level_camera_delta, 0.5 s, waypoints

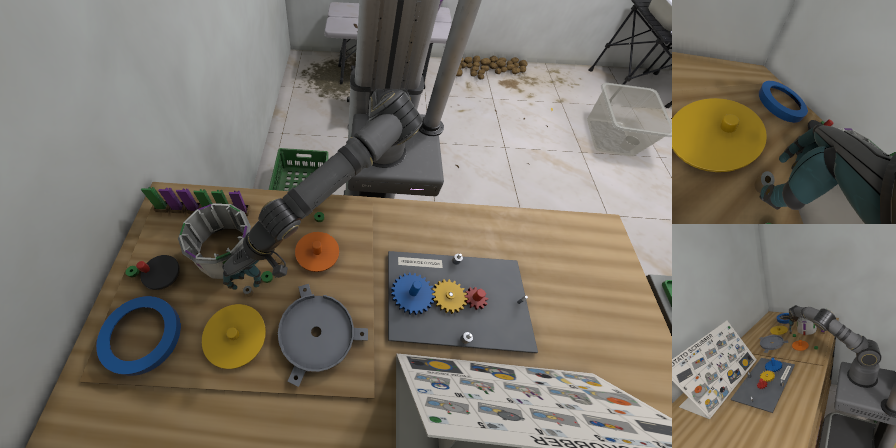R -205 722 284, 2 98 -19, -99 -1 -13, 23, tips 13 15 105, 13 63 105, 5 37 62. Base. Camera 1621, 0 85 53, 100 0 0

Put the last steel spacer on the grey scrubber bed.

R499523500500500500499t501500500i500500500m500500500
